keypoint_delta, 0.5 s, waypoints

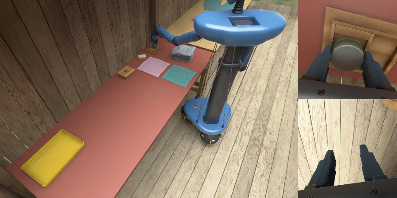R 987 1321 1830, 6 99 15, -95 1 32, 44. L 31 1205 2025, -10 99 6, -54 0 -84, 55. Base. Camera 2055, -2 73 69, 100 3 0

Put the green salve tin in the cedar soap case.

R500500500 L501510499501500507495500497 B500500500
